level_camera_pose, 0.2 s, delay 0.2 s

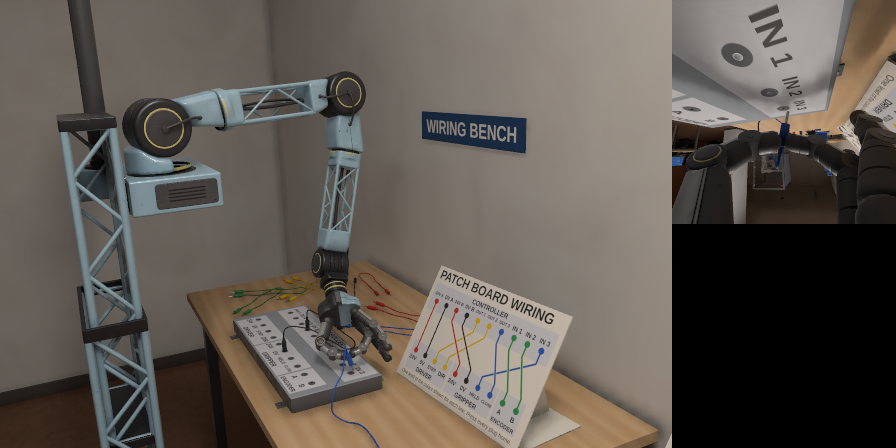R -2 682 1378, 15 62 -77, 99 -11 10, 4, tips 0 -16 159, 30 95 177, 0 12 160, -30 95 176. Base. Camera 765, -1 24 97, 100 5 0
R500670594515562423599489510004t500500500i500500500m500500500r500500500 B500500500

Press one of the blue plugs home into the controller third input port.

R500673594514562423599489510000t500510493m500487492
